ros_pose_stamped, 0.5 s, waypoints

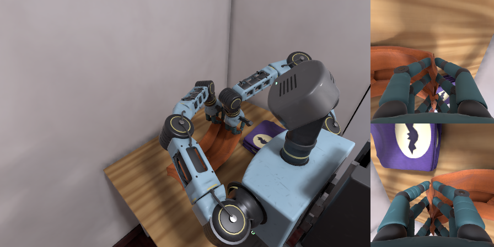R 366 -173 123, 6 -35 -93, -5 93 -36, 1, tips 18 -10 132, 19 7 130, -19 6 131, -19 -11 133. L 477 -164 123, -2 -36 -93, 5 -93 36, 2, tips 19 10 130, 19 -8 130, -19 -7 131, -19 10 132. Base. Camera -58 407 737, 64 -44 -63, -62 -78 -9
right_pose: {position: {x: 0.3663, y: -0.1727, z: 0.1228}, orientation: {x: -0.031, y: 0.983, z: -0.180, w: 0.026}}
right_gripper: {position: 0.0008}
right_thumb: {thumb_x: 0.0185, thumb_y: -0.0100, thumb_z: 0.1315}
right_index: {index_x: 0.0186, index_y: 0.0070, index_z: 0.1304}
right_middle: {middle_x: -0.0186, middle_y: 0.0063, middle_z: 0.1314}
right_ring: {ring_x: -0.0186, ring_y: -0.0114, ring_z: 0.1326}
left_pose: {position: {x: 0.4772, y: -0.1641, z: 0.1229}, orientation: {x: 0.983, y: 0.022, z: -0.016, w: 0.183}}
left_gripper: {position: 0.0019}
left_thumb: {thumb_x: 0.0187, thumb_y: 0.0100, thumb_z: 0.1305}
left_index: {index_x: 0.0186, index_y: -0.0081, index_z: 0.1300}
left_middle: {middle_x: -0.0186, middle_y: -0.0074, middle_z: 0.1307}
left_ring: {ring_x: -0.0186, ring_y: 0.0100, ring_z: 0.1324}
base: {forward: 0.0000, left: 0.0000, turn_left: 0.000}

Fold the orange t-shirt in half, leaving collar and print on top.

right_pose: {position: {x: 0.3651, y: -0.1410, z: 0.1377}, orientation: {x: -0.029, y: 0.987, z: -0.157, w: 0.028}}
right_gripper: {position: 0.0000}
right_thumb: {thumb_x: 0.0184, thumb_y: 0.0229, thumb_z: 0.1089}
right_index: {index_x: 0.0186, index_y: -0.0347, index_z: 0.0934}
right_middle: {middle_x: -0.0186, middle_y: -0.0367, middle_z: 0.0921}
right_ring: {ring_x: -0.0186, ring_y: 0.0361, ring_z: 0.0923}
left_pose: {position: {x: 0.4758, y: -0.1320, z: 0.1383}, orientation: {x: 0.987, y: 0.024, z: -0.019, w: 0.159}}
left_gripper: {position: 0.0000}
left_thumb: {thumb_x: 0.0185, thumb_y: -0.0205, thumb_z: 0.1103}
left_index: {index_x: 0.0186, index_y: 0.0333, index_z: 0.0949}
left_middle: {middle_x: -0.0186, middle_y: 0.0342, middle_z: 0.0933}
left_ring: {ring_x: -0.0186, ring_y: -0.0349, ring_z: 0.0927}
base: {forward: -0.0001, left: 0.0000, turn_left: 0.000}
